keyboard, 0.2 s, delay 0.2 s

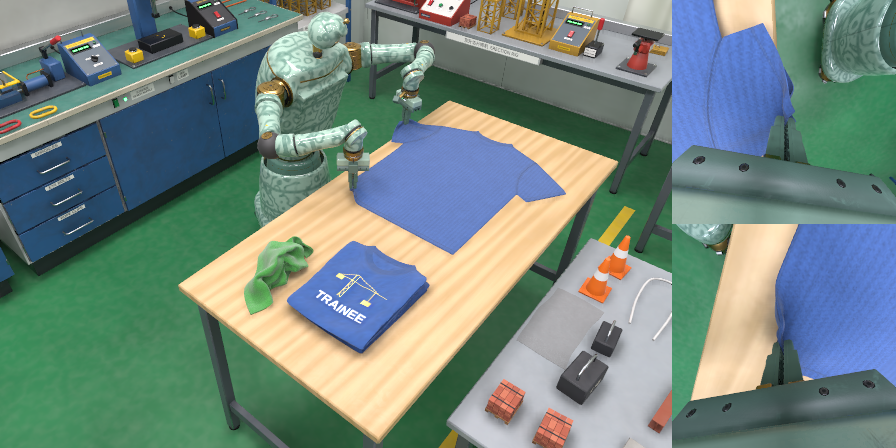R 49 1197 1627, 0 100 -1, 100 0 -2, 3. L 275 1192 2059, -5 100 5, -56 -7 83, 3. Base. Camera 2033, -1 65 76, 100 1 0

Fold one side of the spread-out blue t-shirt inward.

R> a12 r1 w11 x3 L> a12 r1 w11 i1 j1 x3
